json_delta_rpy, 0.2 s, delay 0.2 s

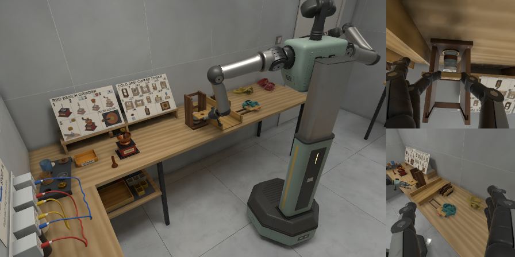R 522 -341 568, 51 79 -34, 85 -52 6, 126, tips 0 -75 145, 23 74 147, 0 74 147, -23 74 147. L 402 509 134, 78 19 -60, -24 97 0, 29, tips 0 25 144, 23 -78 145, 0 -22 146, -23 -86 142. Base. Camera -1058 1081 997, 81 -25 -52, -32 -95 -3

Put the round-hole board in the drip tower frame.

{"left": {"position": {"x": 4.8, "y": 1.4, "z": 0.4}, "grip": 0.12}}
